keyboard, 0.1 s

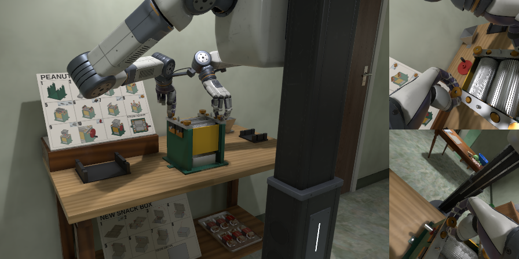R 105 283 1180, 0 100 0, 64 0 -77, 22, tips 15 28 124, 24 65 125, 6 64 126, -10 40 65, -22 39 59. L -92 282 1210, 0 100 0, -5 0 -100, 21, tips 15 -29 124, 24 -66 126, 6 -64 125, -10 -40 65, -21 -39 58. Base. Camera 1261, 0 28 96, 100 -1 0

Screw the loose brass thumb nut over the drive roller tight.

R> s1 e8 x16 ring 0 0 -1 little 0 0 -1 L> a1 s1 e8 x16 index 0 1 0 ring 0 0 -1
